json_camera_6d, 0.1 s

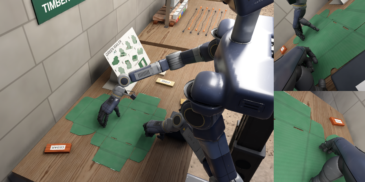R -141 161 1237, -2 79 61, -70 43 -57, 94, tips 15 -8 124, 21 101 126, 5 100 126, -12 102 122, -28 101 104. L 81 228 1146, -12 73 68, 86 41 -29, 27, tips 16 -17 106, 16 -76 108, 6 -44 74, -10 -40 66, -21 -39 60. Base. Camera 1767, -1 -78 -63
{"right": {"position": [-0.141, 0.161, 1.237], "rotation": [0.716, 0.439, -0.543, -0.698, 0.429, -0.573], "gripper": 0.094, "thumb": [0.015, -0.008, 0.124], "index": [0.021, 0.101, 0.126], "middle": [0.005, 0.100, 0.126], "ring": [-0.012, 0.102, 0.122], "little": [-0.028, 0.101, 0.104]}, "left": {"position": [0.081, 0.228, 1.146], "rotation": [0.491, -0.550, 0.676, 0.863, 0.410, -0.294], "gripper": 0.027, "thumb": [0.016, -0.017, 0.106], "index": [0.016, -0.076, 0.108], "middle": [0.006, -0.044, 0.074], "ring": [-0.010, -0.040, 0.066], "little": [-0.021, -0.039, 0.060]}, "base": [0.000, 0.000, 0.000]}

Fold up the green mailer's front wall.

{"right": {"position": [-0.139, 0.169, 1.244], "rotation": [0.717, 0.432, -0.547, -0.697, 0.444, -0.563], "gripper": 0.079, "thumb": [0.015, 0.000, 0.126], "index": [0.021, 0.098, 0.127], "middle": [0.004, 0.099, 0.126], "ring": [-0.013, 0.102, 0.122], "little": [-0.028, 0.101, 0.104]}, "left": {"position": [0.080, 0.228, 1.146], "rotation": [0.491, -0.550, 0.675, 0.864, 0.408, -0.296], "gripper": 0.027, "thumb": [0.016, -0.017, 0.107], "index": [0.016, -0.076, 0.108], "middle": [0.006, -0.043, 0.075], "ring": [-0.010, -0.040, 0.067], "little": [-0.021, -0.039, 0.060]}, "base": [0.000, 0.000, 0.000]}
